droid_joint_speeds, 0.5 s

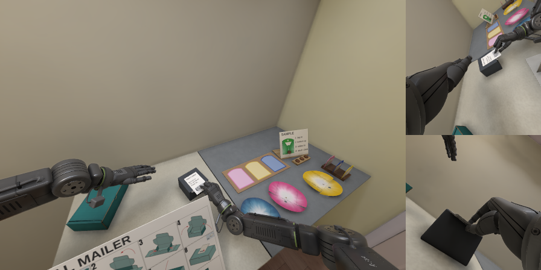R joints 37 38 -83 90 87 43 -37, 538 -47 878, 74 48 -47, 40 25 88, 0, tips 13 32 105, 14 46 106, 5 37 63, -8 34 55, -18 33 50. L joints 103 73 -113 125 78 -37 14, 464 203 1018, 7 -7 -99, -73 68 -10, 25, tips 46 -87 62, 23 -120 81, 4 -129 86, -14 -121 82, -33 -104 72. Torso joints 762. Base. Camera 141 -8 1452, 83 -8 -55, -10 -100 0

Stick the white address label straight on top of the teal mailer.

[0.00, 0.00, 0.00, 0.00, 0.00, 0.00, 0.00, 1.00, 0.004, 0.035, -0.019, 0.007, -0.044, -0.024, 0.001, 0.000, -0.010, 0.000, 0.000, -0.006, 0.002, 0.000, -0.005, 0.00, 0.00, 0.00, 0.00, 0.00, 0.00, 0.00, 0.69, 0.000, 0.000, 0.000, 0.000, 0.000, 0.000, 0.000, 0.000, 0.000, 0.000, 0.000, 0.000, 0.000, 0.000, 0.000, 0.000, 0.000, 0.000, 0.000]
